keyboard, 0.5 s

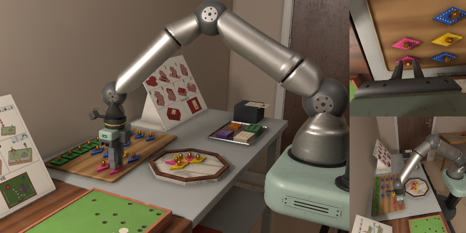R -178 492 1148, 0 100 0, 44 0 90, 26. Camera 526, 0 28 96, 100 -1 0

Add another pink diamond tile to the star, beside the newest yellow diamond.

> f6 w1 x26
